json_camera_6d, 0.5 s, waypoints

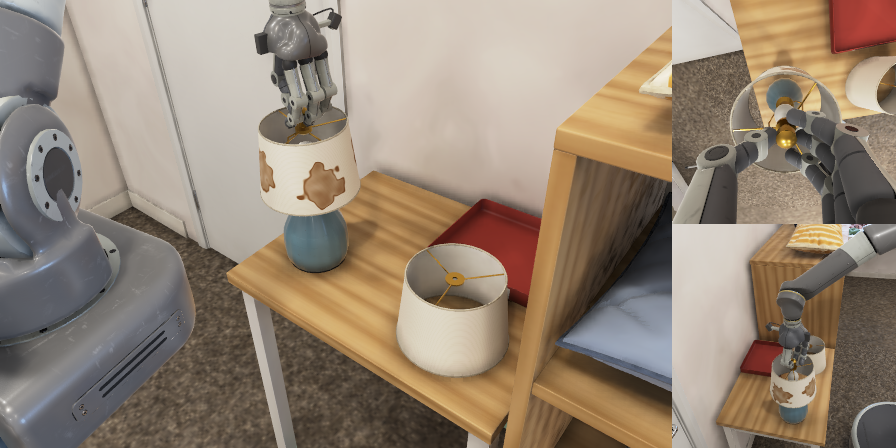R -64 -205 1045, 7 80 59, 57 45 -68, 22, tips 0 -21 175, 30 12 175, 0 25 178, -30 13 175. Camera 786, -7 -80 -59
{"arm": {"position": [-0.064, -0.205, 1.045], "rotation": [0.816, -0.391, 0.426, 0.573, 0.451, -0.684], "gripper": 0.022, "thumb": [0.000, -0.021, 0.175], "index": [0.030, 0.012, 0.175], "middle": [0.000, 0.025, 0.178], "ring": [-0.030, 0.013, 0.175]}}

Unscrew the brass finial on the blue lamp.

{"arm": {"position": [-0.063, -0.205, 1.043], "rotation": [-0.140, -0.580, 0.803, 0.987, -0.144, 0.067], "gripper": 0.007, "thumb": [0.000, -0.015, 0.174], "index": [0.030, 0.015, 0.177], "middle": [0.000, 0.016, 0.176], "ring": [-0.030, 0.017, 0.177]}}
